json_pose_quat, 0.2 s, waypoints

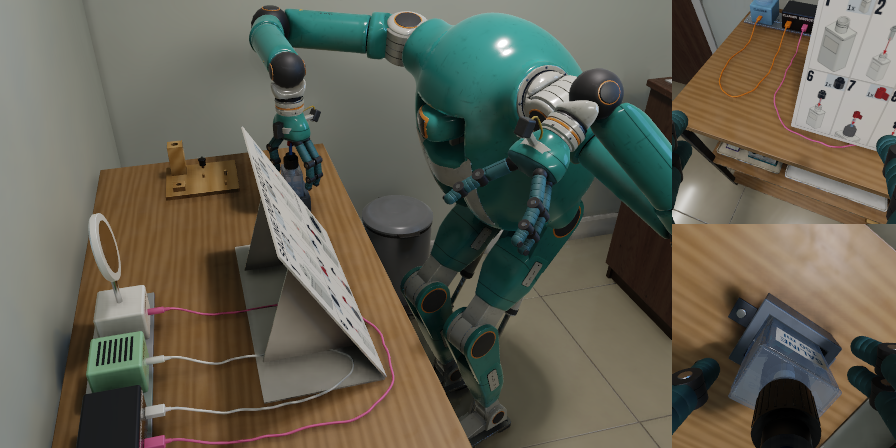R 444 -124 879, 1 1 -100, -36 93 1, 91, tips 0 -54 145, 12 54 147, -12 53 147. L 393 434 1056, 79 4 -61, 3 -100 -3, 126, tips 0 75 145, 12 -74 147, -12 -74 147. Base. Camera 932 1006 1542, -39 -74 -55, -88 47 -2
{"right": {"position": [0.444, -0.124, 0.879], "rotation": [0.005, -0.184, 0.983, 0.006], "gripper": 0.091, "thumb": [0.000, -0.054, 0.145], "index": [0.012, 0.054, 0.147], "middle": [-0.012, 0.053, 0.147]}, "left": {"position": [0.393, 0.434, 1.056], "rotation": [0.019, -0.896, -0.006, -0.443], "gripper": 0.126, "thumb": [0.000, 0.075, 0.145], "index": [0.012, -0.074, 0.147], "middle": [-0.012, -0.074, 0.147]}, "base": [0.000, 0.000, 0.000]}

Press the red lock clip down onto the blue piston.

{"right": {"position": [0.446, -0.123, 0.874], "gripper": 0.092, "thumb": [0.000, -0.055, 0.145]}}
